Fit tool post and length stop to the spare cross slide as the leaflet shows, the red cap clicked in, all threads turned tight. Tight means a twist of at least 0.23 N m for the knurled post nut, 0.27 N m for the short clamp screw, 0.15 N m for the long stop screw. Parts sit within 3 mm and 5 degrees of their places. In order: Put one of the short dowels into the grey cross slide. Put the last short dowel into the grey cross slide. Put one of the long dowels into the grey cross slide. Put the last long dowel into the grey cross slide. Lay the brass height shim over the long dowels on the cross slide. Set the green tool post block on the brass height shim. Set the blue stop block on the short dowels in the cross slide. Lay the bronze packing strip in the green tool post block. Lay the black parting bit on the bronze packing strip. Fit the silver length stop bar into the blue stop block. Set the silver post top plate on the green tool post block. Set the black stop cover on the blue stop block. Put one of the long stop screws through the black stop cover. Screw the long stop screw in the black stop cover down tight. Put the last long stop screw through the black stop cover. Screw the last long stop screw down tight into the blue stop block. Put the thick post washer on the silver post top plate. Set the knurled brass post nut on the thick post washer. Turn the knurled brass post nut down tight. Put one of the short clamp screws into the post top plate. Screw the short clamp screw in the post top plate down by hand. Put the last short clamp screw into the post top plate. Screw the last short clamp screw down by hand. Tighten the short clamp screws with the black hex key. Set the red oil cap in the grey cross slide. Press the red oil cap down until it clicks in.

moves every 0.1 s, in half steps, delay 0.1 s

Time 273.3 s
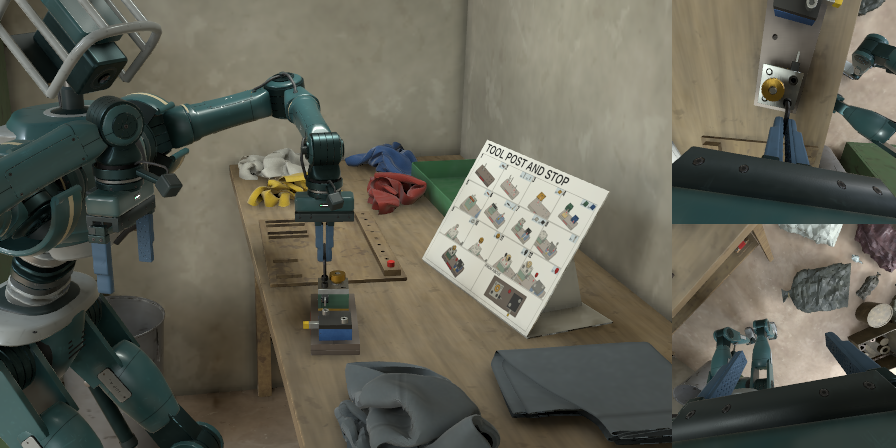C519 R429617538500600500476500403110e370591501 L496654649500600500400500501005e475588720

L504506499500528500500
L504506499500526500500
L502506500502518500500
hold
hold
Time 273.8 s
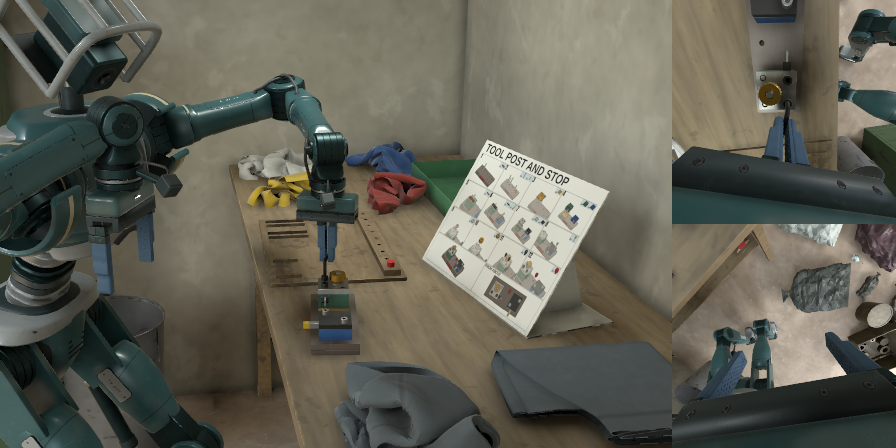C519 R429617538500600500476500403110e370591501 L497654648499600499403499523005e475589720

L502506500500512500500
L504506499500526500500
L506506499500530502500
L504506499502528502500
L502504500502518500500
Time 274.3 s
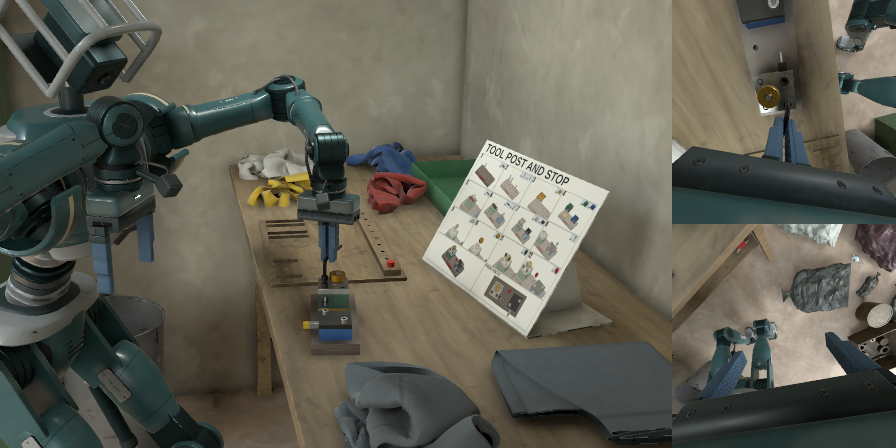C519 R429617538500600500476500403110e370591501 L498654648499600499407499537005e475589720

hold
hold
L502506500500514500500
L504506499500526500500
L504504497502530500500e503494491
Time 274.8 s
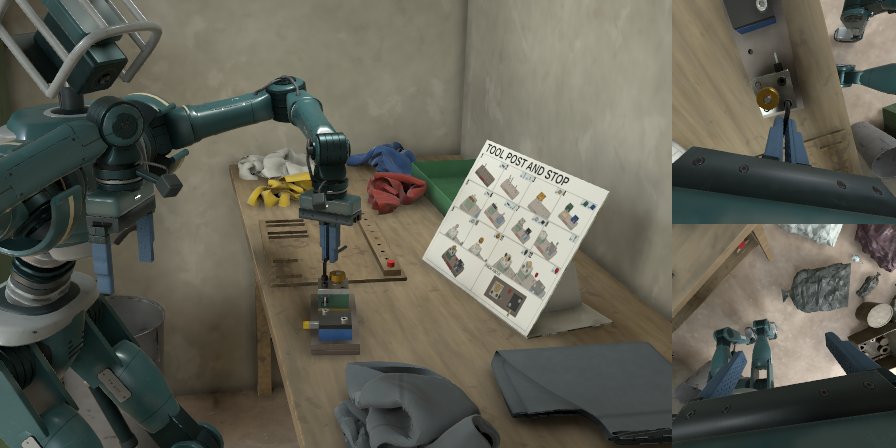C519 R429617538500600500476500403110e370591501 L498654648499600499412500547005e476589719

L504504497502530500500
hold
L500506500500506500500
hold
hold
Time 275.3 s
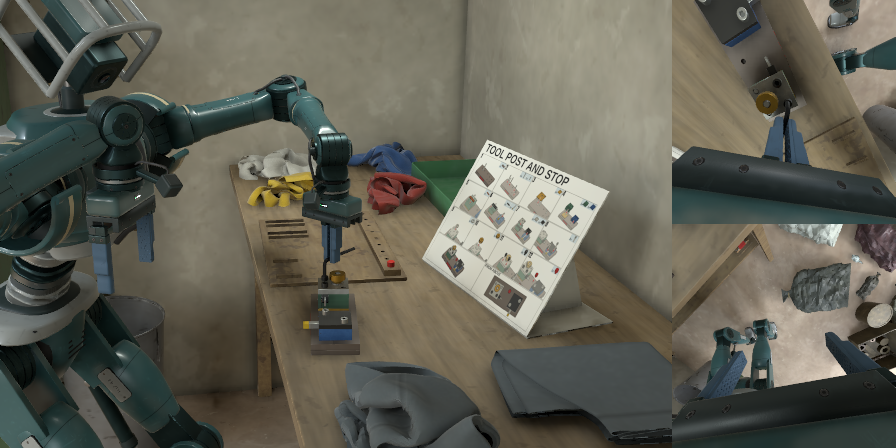C519 R429617538500600500476500403110e370591501 L499654647499600499422500563005e476589718

L502506500502514502500
L504506497502526502500
L504504497500530500500
L504506497500528500500
L502506498500518500500
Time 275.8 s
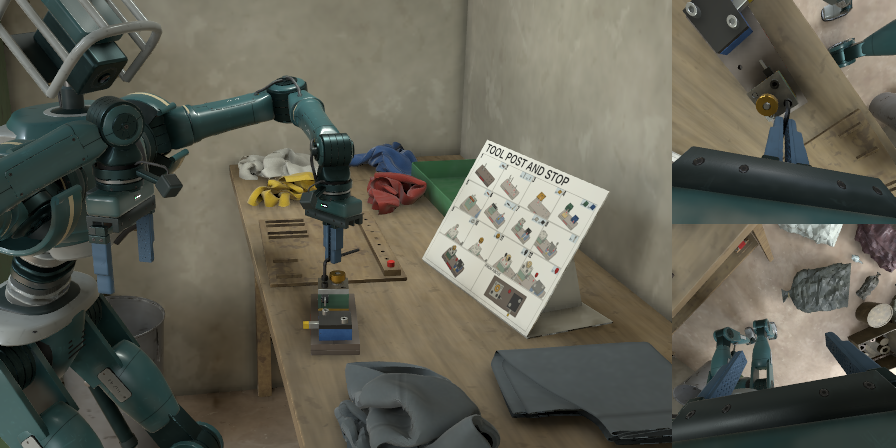C519 R429617538500600500476500403110e370591501 L500654647499600500433500574005e476589718

hold
hold
L500504498500512500500
L502504498500522500500
L501504496502526500500
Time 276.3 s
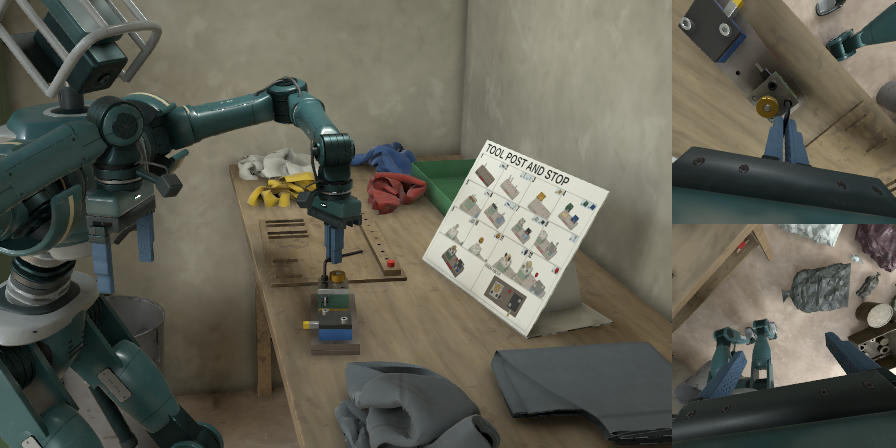C519 R429617538500600500476500403110e370591501 L500654646499600499441500581005e477590717

L501504496502524500500
L502506498500516500500
hold
hold
L500500500
